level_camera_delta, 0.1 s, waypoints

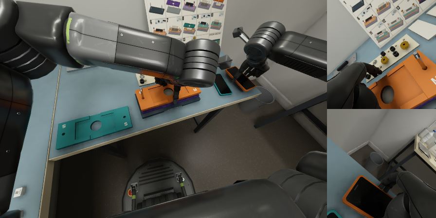R 388 364 388, 1 100 1, 91 -1 42, 65, tips 15 5 124, 23 85 125, 6 85 125, -10 43 56, -22 42 51. L 35 332 274, -6 100 0, 37 2 -93, 96, tips 15 12 123, 23 -104 125, 6 -107 125, -10 -40 60, -22 -40 53. Base. Camera 400, 4 87 48, 100 -4 0

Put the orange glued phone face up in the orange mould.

R451468486500490500486t501523498i499490499m499490498r500500500l501498501 L486461496500502499499t500500500i501498500m500500501r500499503l501501505 B500500500
